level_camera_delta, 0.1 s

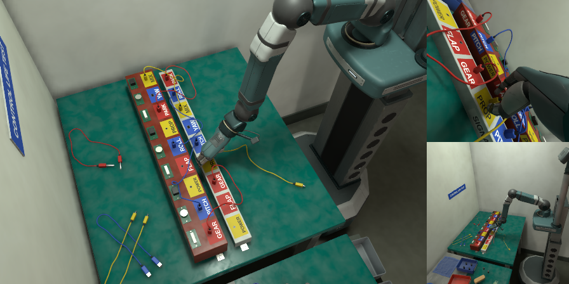R -25 1167 696, -29 96 5, -71 -18 -69, 15, tips 14 26 124, 15 68 125, 6 43 74. Base. Camera 1226, 0 83 55, 100 0 0

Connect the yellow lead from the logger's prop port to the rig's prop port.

R503485499500499500499t499500500i500500499m500501502 B500500500
